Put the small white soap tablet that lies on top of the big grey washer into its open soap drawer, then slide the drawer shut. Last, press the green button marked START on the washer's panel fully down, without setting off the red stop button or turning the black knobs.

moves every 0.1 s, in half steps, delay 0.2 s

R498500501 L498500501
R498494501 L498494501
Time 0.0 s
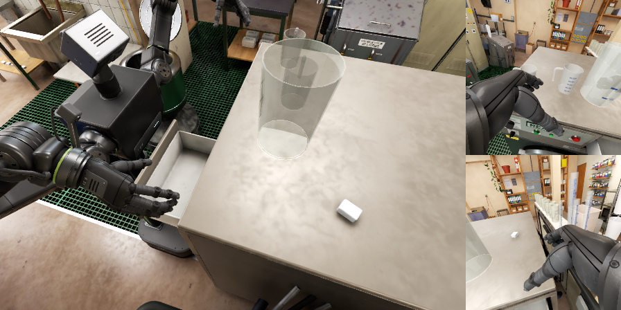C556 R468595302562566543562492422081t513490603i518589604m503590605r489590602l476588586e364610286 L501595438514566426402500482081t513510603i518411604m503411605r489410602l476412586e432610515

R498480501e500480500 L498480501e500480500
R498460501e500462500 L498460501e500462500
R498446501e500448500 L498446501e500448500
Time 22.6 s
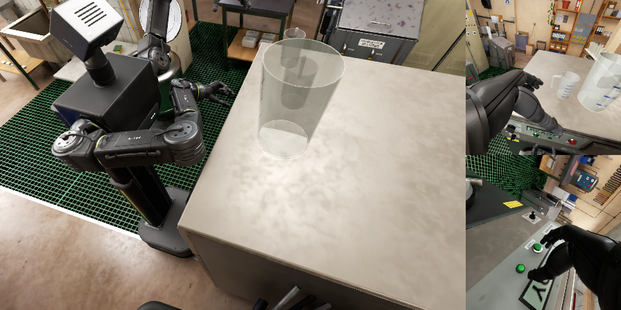C556 R498663427591534476519517597057t513505605i520574606m505574605r492534555l482533550e469625345 L501583439514566426402500482081t513510603i518411604m503411605r489410602l476412586e432598514

R497498499t543536489i501528491m500525499r499505527l500498511
Rt543555474i502537482m499544488r495539545l494517533
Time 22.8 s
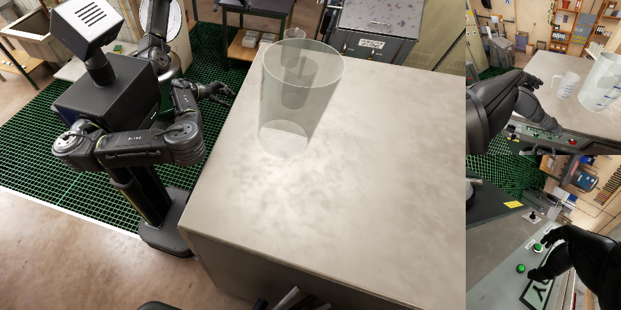C556 R498663427591534476520517597058t520508605i520579605m505576606r492534556l482533550e469625345 L501583439514566426402500482081t513510603i518411604m503411605r489410602l476412586e432599514

Rt519564462i501528483m499540484r494577529l485553531
Rt493553466i501516488m499525485r495578503l484567511
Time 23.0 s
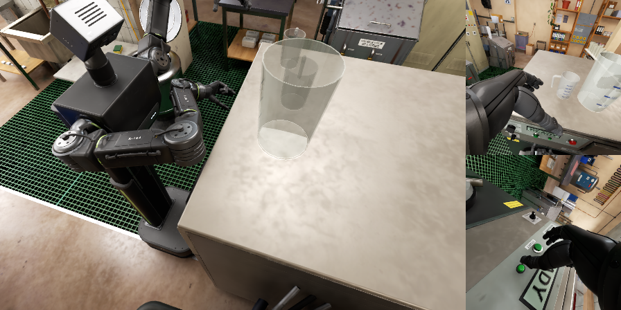C556 R498663427591534476520517597053t555535597i521601597m505599604r491539583l482532564e469625345 L501583439514566426402500482081t513510603i518411604m503411605r489410602l476412586e432599514

Rt485530480i500506494m499510492l488554490
Rt489510494i500501499m499502498l496521490
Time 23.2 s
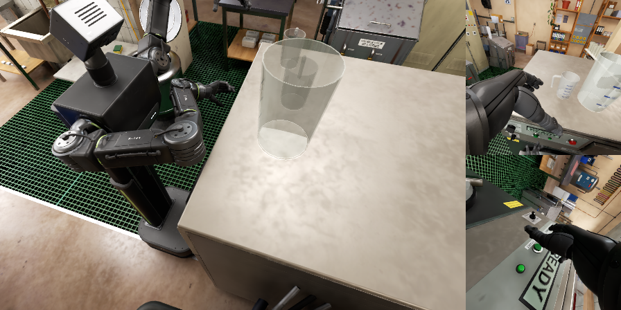C556 R498663427591534476520517597032t561574569i522616587m504622592r486600598l470577587e469625345 L501583439514566426402500482081t513510603i518411604m503411605r489410602l476412586e432599514

Rt494499504i501494505m500479513r500496503l500505496
Rt494491511i502486511m500433511r503455514l502482511
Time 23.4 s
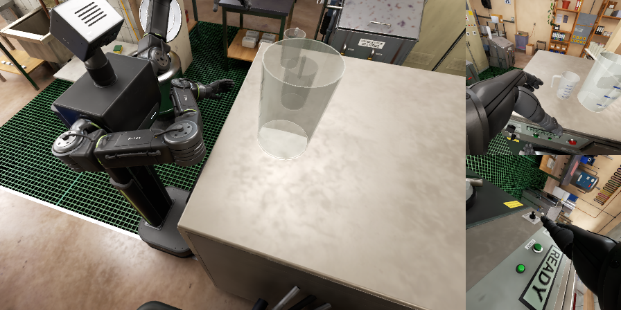C556 R498663427591534476520517597023t551585563i522617585m504625590r486616587l466600575e469625345 L501583439514566426402500482081t513510603i518411604m503411605r489410602l476412586e432598514

Rt487486514i502482513m501413478r505420493l510447506
Rt481484511i501481511m501434454r506426460l514434479
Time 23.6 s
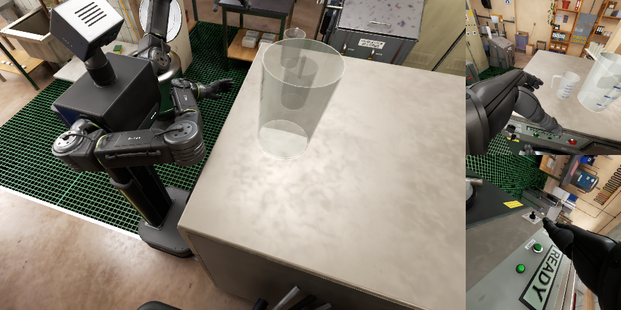C556 R498663427591534476520517597010t547583568i523611591m504599604r486604596l467596578e469625345 L501583439514566426402500482081t513510603i518411604m503411605r489410602l476412586e432598514

Rt483489506r502459452l512452460
Rt491493503m500496480r501491469l507483464
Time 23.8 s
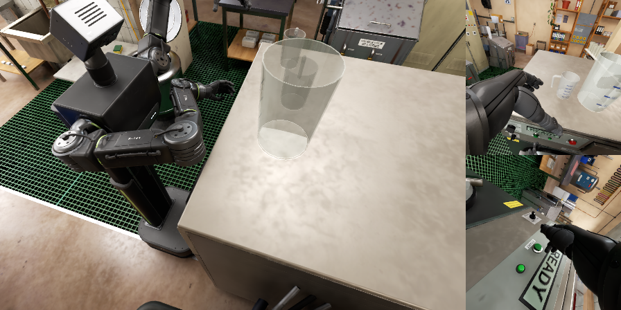C556 R498663427591534476520517597000t537573577i524599599m504537578r491540584l475548583e469625345 L501583439514566426402500482081t513510603i518411604m503411605r489410602l476412586e432598514

Rt497498500i500498501m500500494
Rt500498500m500500495r500500495
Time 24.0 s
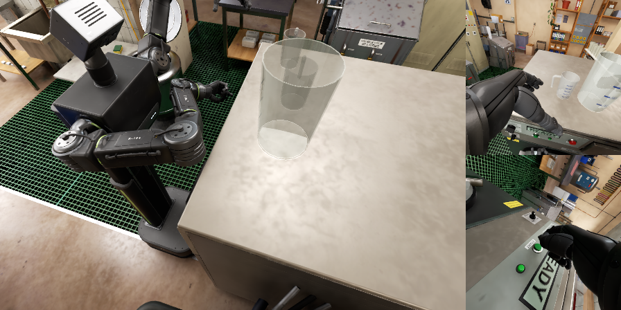C556 R498663427591534476520517597000t528567579i524593601m505533559r491531555l481531551e469625345 L501583439514566426402500482081t513510603i518411604m503411605r489410602l476412586e432598514

R505500496r500501496l500500498e501512497
R518500491m500500497e503528483
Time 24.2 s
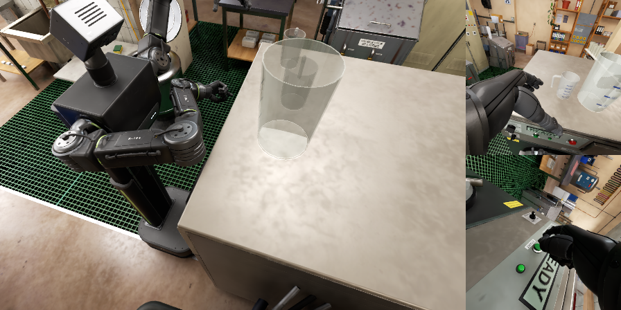C556 R498663427591534476520517597000t528567579i524592602m505533557r492531553l481531547e469625345 L501583439514566426402500482081t513510603i518411604m503411605r489410602l476412586e432599514

R529500486e503542474
R536498483e501548475
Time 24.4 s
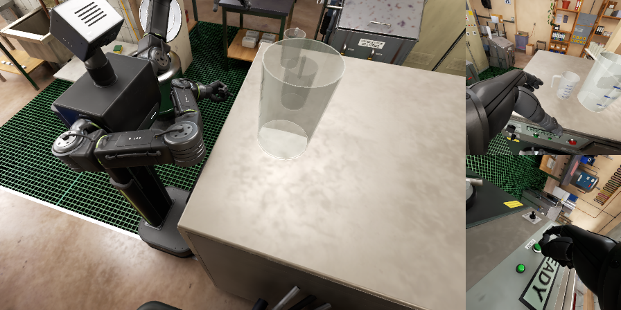C556 R499663427591534476519517597000t528566579i524592602m505533554r492531550l481531546e469626344 L501583439514566426402500482081t513510603i518411604m503411605r489410602l476412586e432598514

R534500484e500542478
R531500485e499528485
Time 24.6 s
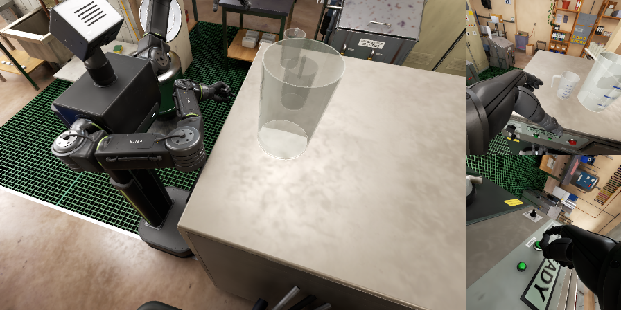C556 R502663426591534476520517597000t528565579i524592602m505533554r492531550l481531546e469630341 L501583439514566426402500482081t513510603i518411604m503411605r489410602l476412586e432598514

R498500496
hold
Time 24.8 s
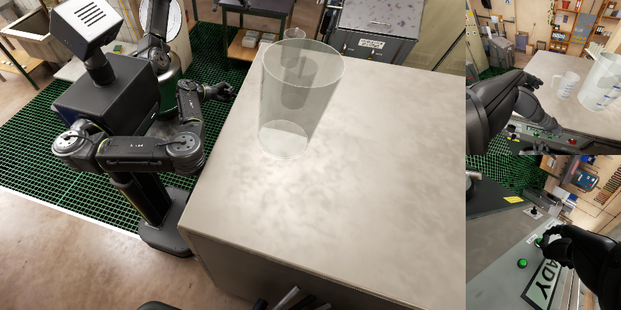C556 R503663426591534476519517597000t528565579i524592602m505533554r492531550l481531546e469632340 L500583439514566426402501482081t513510603i518411604m503411605r489410602l476412586e432598514

R501498497
hold
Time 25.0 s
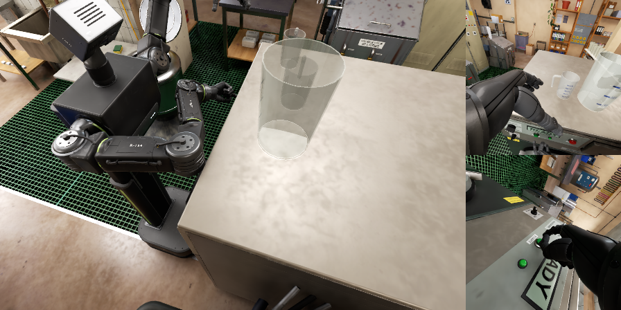C556 R503663425591534476520517597000t528565579i524592602m505533554r492531550l481531546e469632340 L500583439514566426402500482081t513510603i518411604m503411605r489410602l476412586e432598514

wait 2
Re499478507
Re495442513
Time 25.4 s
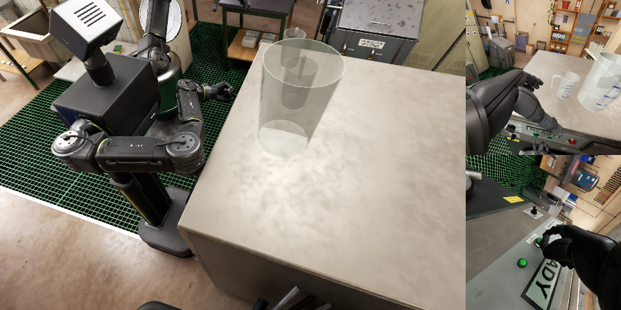C556 R503663425591534476520517597000t528565579i524592602m505533554r492531550l481531546e469632340 L500583439514566426402500482081t513510603i518411604m503411605r489410602l476412586e432598514

Re489406523
R497500499
